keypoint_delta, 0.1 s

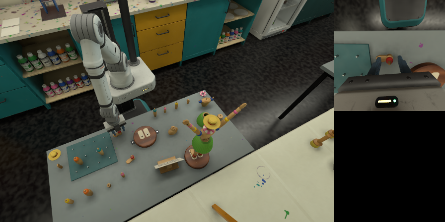R -282 913 488, 0 100 1, 86 -1 51, 47. Base. Camera 1662, 1 82 57, 100 -1 0

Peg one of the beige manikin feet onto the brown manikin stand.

R500503501500500498500500498 B500500500
